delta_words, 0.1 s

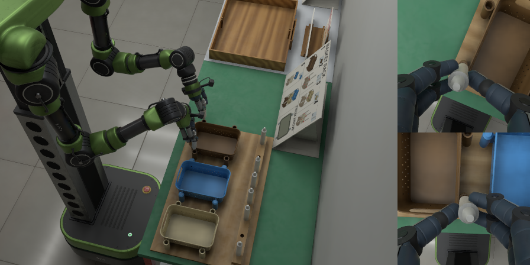R -39 1453 1025, 32 95 -8, -12 -4 -99, 8, tips 0 -11 144, 12 14 146, -12 14 146. L -1 1453 1170, 32 94 6, 7 4 -100, 8, tips 0 11 144, 12 -14 146, -12 -15 146. Base. Camera 2483, -1 81 58, 100 1 0

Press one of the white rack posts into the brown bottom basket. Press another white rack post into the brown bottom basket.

R down 26 away 1 tipnear 1 close 8t500524487i500479490m500479490 L right 1 down 26 near 1 tipaway 1 tipleft 1 close 8t500478488i500521490m500521490 B500500500
